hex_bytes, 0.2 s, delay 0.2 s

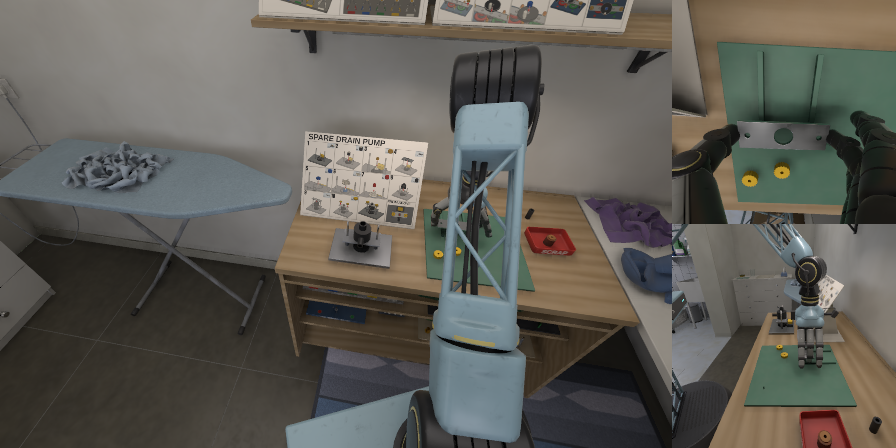R 410 781 774, 0 100 -1, 99 0 -16, 114, tips 0 -70 176, 30 95 176, 0 67 179, -30 103 173. Camera 1638, 0 71 70, 100 0 0

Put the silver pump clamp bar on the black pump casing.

7437D17CF7FD7FF6AF593800800800800800800800800800800800800
